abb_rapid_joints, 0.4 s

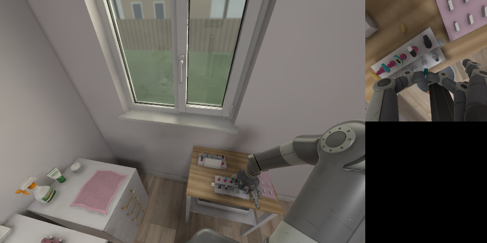R joints 26 32 23 127 -39 30 130, 474 -41 85, 0 -2 -100, -41 -91 2, 3, tips 0 -16 158, 30 96 176, 0 11 161, -30 107 171. Torso joints 768. Base. Camera 21 187 890, 74 28 -62, 35 -94 0
MoveAbsJ [25.7,32.3,23.0,127.3,-39.1,30.1,129.7], vmax, fine, tool0;
g_MoveTo 3.1;
Set_thumb [0.0,-15.7,157.8];
Set_index [30.3,95.7,175.7];
Set_middle [0.0,10.7,160.8];
Set_ring [-30.3,107.1,170.8];
Set_torso [768.4];
Set_base [0.0,0.0,0.0];

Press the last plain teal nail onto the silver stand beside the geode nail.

MoveAbsJ [25.9,32.9,23.1,127.1,-38.8,29.8,129.4], vmax, fine, tool0;
g_MoveTo 0.0;
Set_thumb [0.0,-11.6,155.8];
Set_index [30.3,94.0,176.5];
Set_middle [0.0,2.2,155.3];
Set_ring [-30.3,101.1,173.4];
